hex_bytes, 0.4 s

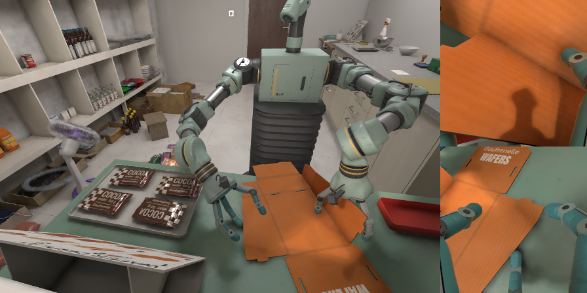R 53 468 332, 61 57 -55, -76 61 -21, 91, tips 0 -53 146, 46 26 147, -46 31 147. L 345 497 370, 16 98 -12, -90 19 39, 130, tips 0 73 147, 64 -36 146, -63 -36 147. Base. Camera 527, -2 56 83, 100 3 0

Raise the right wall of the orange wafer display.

86878A79A8C682089B61F8008008008008008007FD7D47FA80080080080080080012D800800800800800800800800800800800800
